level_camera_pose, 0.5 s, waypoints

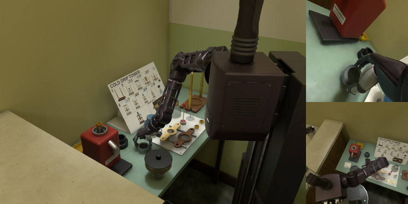R -51 827 996, 0 100 0, -98 0 18, 53, tips 13 5 105, 21 71 105, 5 70 105, -8 33 51, -18 33 45. Base. Camera 860, 0 50 87, 100 0 0
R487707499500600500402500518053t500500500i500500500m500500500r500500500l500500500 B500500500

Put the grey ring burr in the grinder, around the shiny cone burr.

R487702499500600500402500518038t502525497i498487499m500488498r500501497l500501498
